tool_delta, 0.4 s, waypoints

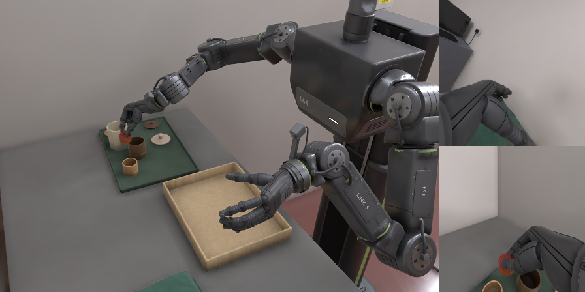R -275 619 963, -41 81 -42, -77 -5 64, 2, tips 14 29 105, 13 50 106, 6 37 53, -8 36 47, -18 35 43. L 21 460 506, -97 19 12, 12 -5 99, 81, tips 13 10 103, 18 -89 104, 3 -89 105, -11 -90 102, -24 -88 86. Base. Camera 758, 1 57 82, 100 -1 0

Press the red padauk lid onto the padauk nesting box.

R497469540496499507498t501511496i502489496m500500499r500500500l501500500 L500500500500500500500 B500500500
